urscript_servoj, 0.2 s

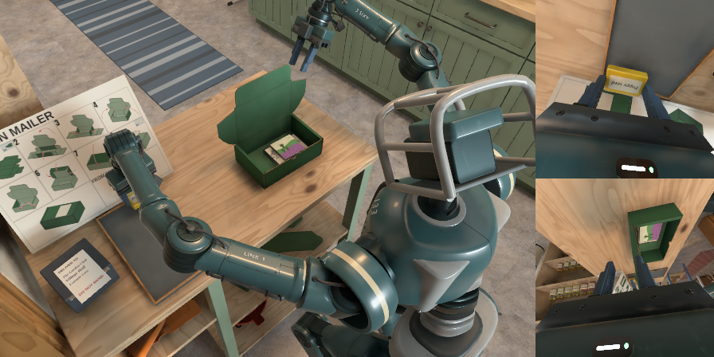R joints 114 23 -94 38 -51 100 -66, 594 -165 1064, 0 50 -87, -100 0 0, 36. L joints 109 40 -111 50 -75 84 13, 621 387 907, 15 0 -99, -7 100 -1, 65. Torso joints 244. Base. Camera -111 542 1761, 49 -40 -77, -65 -76 -2
servoj([1.9884, 0.3936, -1.6453, 0.6614, -0.8872, 1.7413, -1.1535]) # right
rq_move(172) # right
servoj([1.9032, 0.6902, -1.9388, 0.8811, -1.3072, 1.4657, 0.2195]) # left
rq_move(104) # left
set_torso([0.244])
set_base([0.000, 0.000, 0.0000])

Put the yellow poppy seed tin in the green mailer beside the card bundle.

servoj([1.9890, 0.3905, -1.6454, 0.6565, -0.8873, 1.7432, -1.1545]) # right
servoj([2.0009, 0.7351, -1.9202, 1.0556, -1.2936, 1.5330, 0.1725]) # left
rq_move(115) # left
set_base([0.000, 0.000, 0.0001])
